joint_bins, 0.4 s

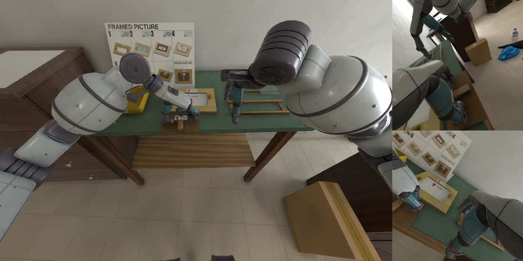R joints 92 48 -45 135 48 -105 64, 635 -158 90, 0 1 -100, 100 -2 0, 110, tips 21 -7 154, 30 123 155, 6 123 154. L joints 89 38 -47 114 86 -82 -27, 642 41 13, 0 0 -100, -2 100 0, 36, tips 24 -20 134, 24 -97 134, 9 -55 92. Torso joints 271. Base. Camera 257 -4 415, 64 -3 -77, -5 -100 0

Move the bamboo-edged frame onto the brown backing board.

128 128 128 128 128 128 128 236 128 128 128 128 128 128 128 128 128 139 120 134 94 139 122 103 58 128 128 129 128 129 129 128 128 129 128 128 128 128
